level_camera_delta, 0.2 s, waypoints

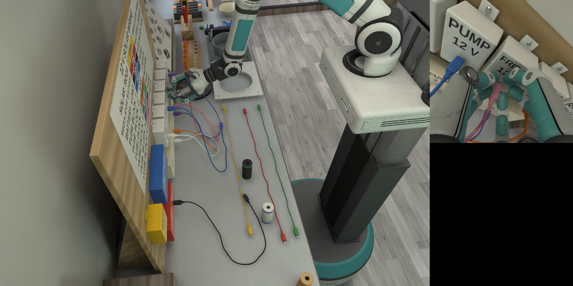R -204 796 944, -91 41 -8, 4 28 96, 22, tips 0 -19 146, 17 -5 145, 11 15 146, -10 17 146, -19 -8 147. Base. Camera 1059, -4 76 65, 100 5 0

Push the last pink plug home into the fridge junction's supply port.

R507502501500500502515t500493500i509497501m505506501r494505500l493500500 B500500500
